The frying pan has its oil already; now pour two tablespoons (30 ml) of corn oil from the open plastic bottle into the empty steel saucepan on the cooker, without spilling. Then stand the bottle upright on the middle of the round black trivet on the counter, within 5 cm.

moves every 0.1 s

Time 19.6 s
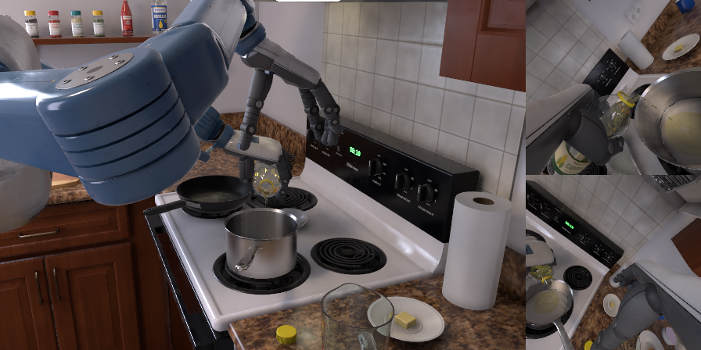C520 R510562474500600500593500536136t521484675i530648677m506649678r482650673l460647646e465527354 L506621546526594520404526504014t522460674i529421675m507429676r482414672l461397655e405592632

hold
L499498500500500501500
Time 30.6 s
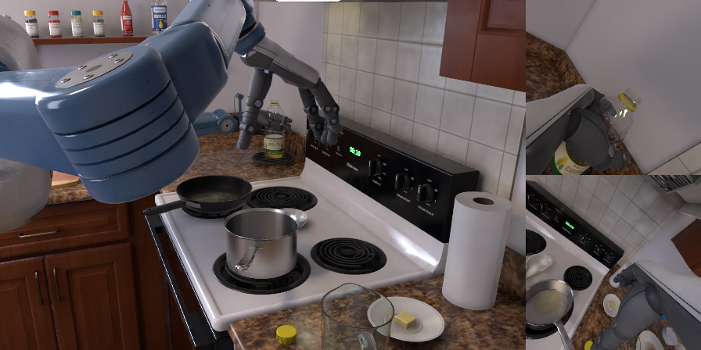C520 R509562475500600500593500536136t521484675i530648677m506649678r482650673l460647646e465527354 L524619733597524491491500400082t522486677i530383678m506383678r482382673l462381657e369603646

Lt500506500i500493500m500493500r500492500l500492498
Lr500494500l499488496
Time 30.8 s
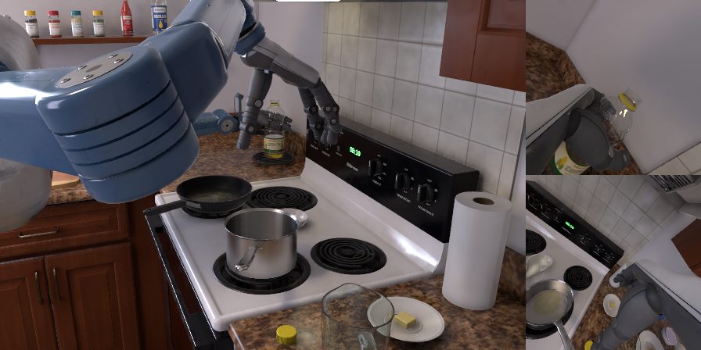C520 R509562475500600500593500536136t521484675i530648677m506649678r482650673l460647646e465527354 L524619733597524491491500400092t522490677i530377678m506377678r482376673l462376656e369603646

Lt500502500l498492498
Ll499497499
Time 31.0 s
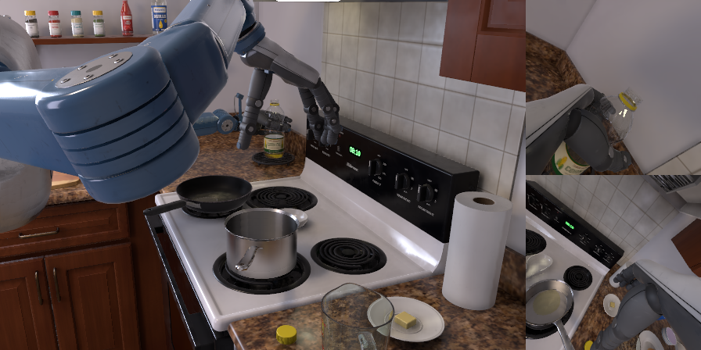C520 R509562475500600500593500536136t521484675i530648677m506649678r482650673l460647646e465527354 L524619733597524491491500400094t521491677i530376678m506376678r482375673l461371654e369603646

Ll499500500
L496498498t500502500i500497500m500497500r500497500l500499500
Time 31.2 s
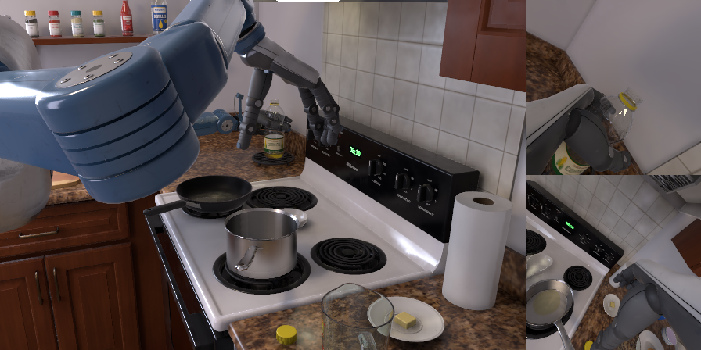C520 R509562475500600500593500536136t521484675i530648677m506649678r482650673l460647646e465527354 L524619733597524491491500400094t521491677i530376678m506376678r482375673l461372655e369603646

L491496499t500506500i500494500m500494500r500494500l500495498
L484494500t500509500i500491500m500491500r500491500l500493497
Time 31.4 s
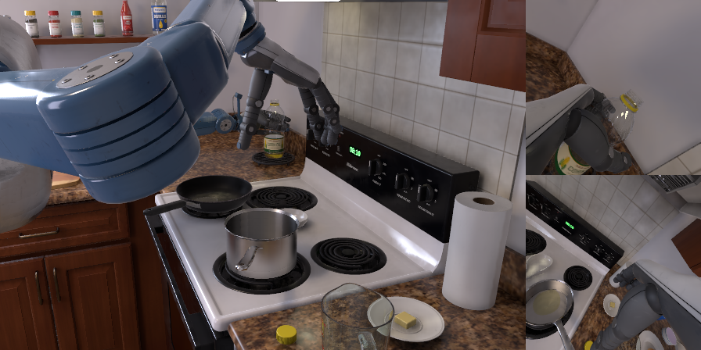C520 R510562475500600500593500536136t521484675i530648677m506649678r482650673l460647646e465527354 L522618733597524492491500400103t521495677i530371678m506372678r482371673l462370654e368603646

L479494500t500511500i500490500m500490500r500490500l499491496
L474492500500500499500t500507500m500493500
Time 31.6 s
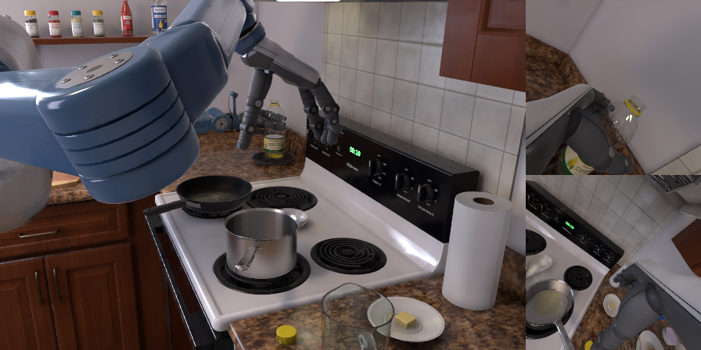C520 R509562475500600500593500536136t521484675i530648677m506649678r482650673l460647646e465527354 L517617733597524492492500400117t521503677i530364678m506365678r482364673l462367653e363605647

L470491500
L467490500
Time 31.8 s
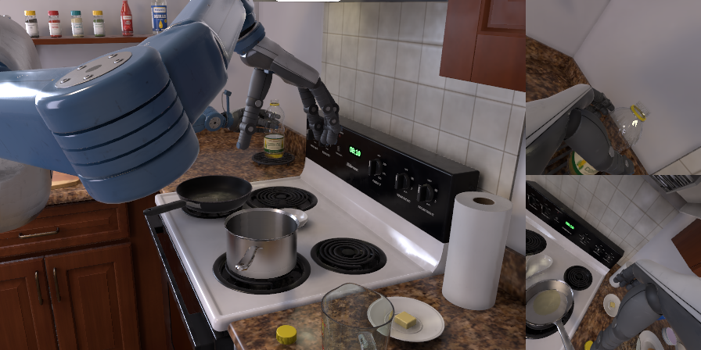C520 R509562475500600500593500536136t521484675i530648677m506649678r482650673l460647646e465527354 L510615734597524492492500400120t521504677i530363678m506363678r482363673l461367652e357606648

L464489501
L463487501
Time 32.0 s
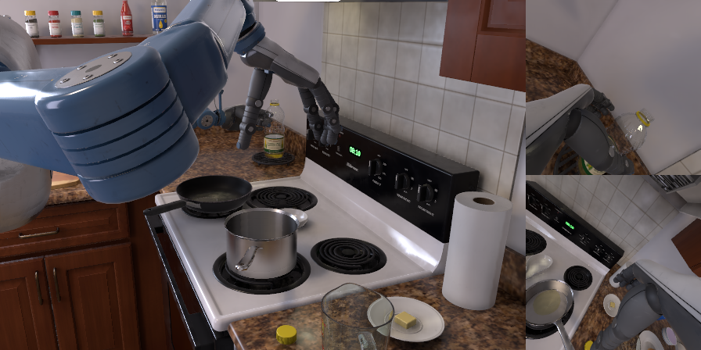C520 R509562475500600500593500536136t521484675i530648677m506649678r482650673l460647646e465527354 L502613735597524493493500400120t521504677i530363678m506363678r482362673l461367652e349607649

L464485501
L467484500
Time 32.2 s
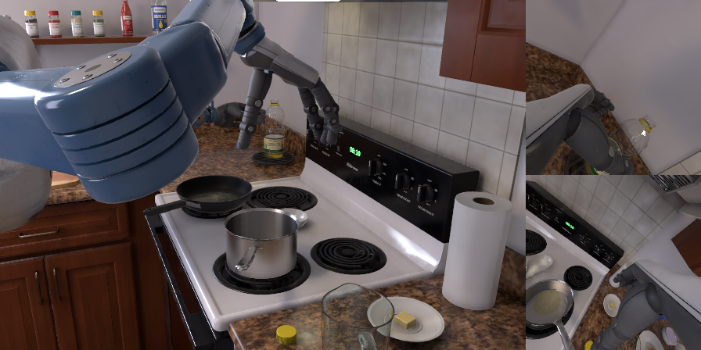C520 R509562475500600500593500536136t521484675i530648677m506649678r482650673l460647646e465527354 L495610735597524493493500400120t521504677i530363678m506363678r482362673l461367652e341606650

L471485500
L475485500
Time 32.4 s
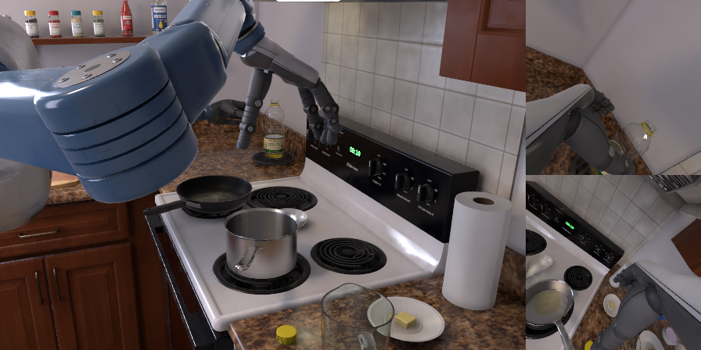C520 R509562475500600500593500536136t521484675i530648677m506649678r482650673l460647646e465527354 L489608736597524493492500400120t521504677i530363678m506363678r482362673l461367652e335604651

L480487500
L485489499
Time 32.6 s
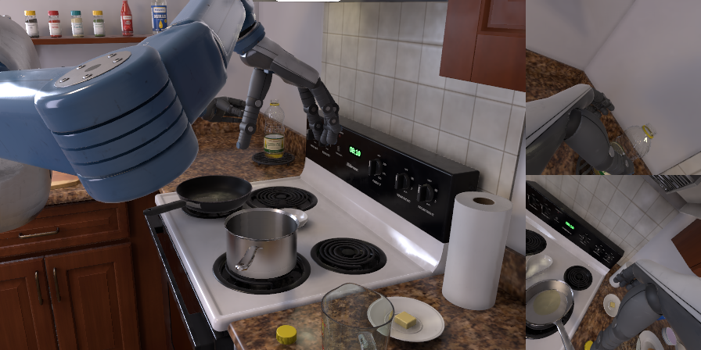C520 R509562475500600500593500536136t521484675i530648677m506649678r482650673l460647646e465527354 L485605736597524492492500400120t521504677i530363678m506363678r482362673l461367652e330603652

L489492499e489488507
L492494499e494490506
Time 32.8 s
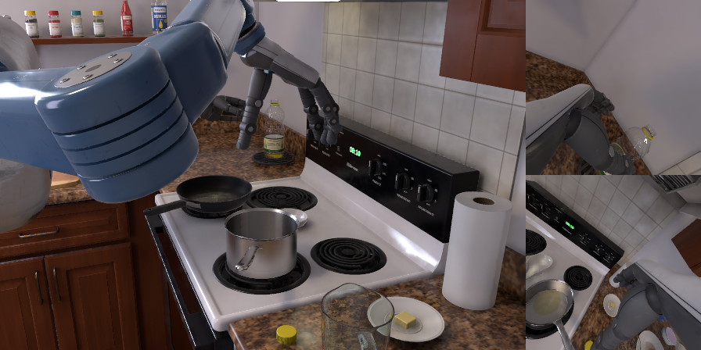C520 R509562475500600500593500536136t521484675i530648677m506649678r482650673l460647646e465528354 L483604736597524492492500400120t521504677i530363678m506363678r482362673l461367652e327601653

L496496499
hold
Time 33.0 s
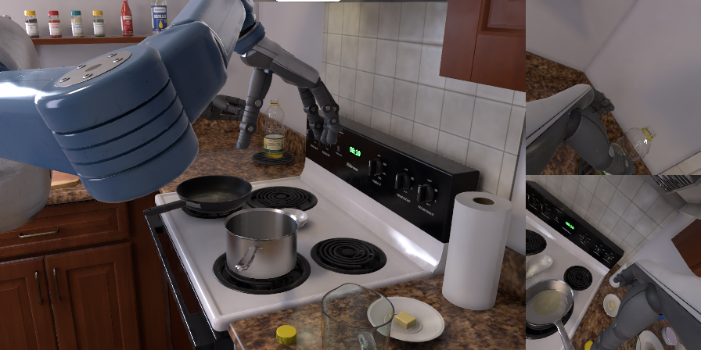C520 R509562475500600500593500536136t521484675i530648677m506649678r482650673l460647646e465527354 L483604736597524492492500400120t521504677i530363678m506363678r482362673l461367652e326600654

hold
L499498498
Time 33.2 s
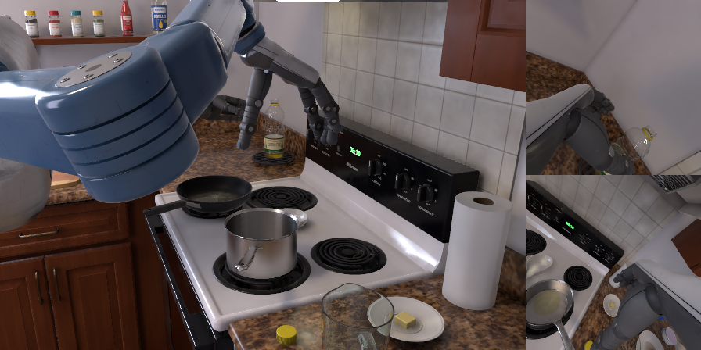C520 R509562475500600500593500536136t521484675i530648677m506649678r482650673l460647646e465528354 L483604736597524492492500400120t521504677i530363678m506363678r482362673l461367652e326599654

hold
hold
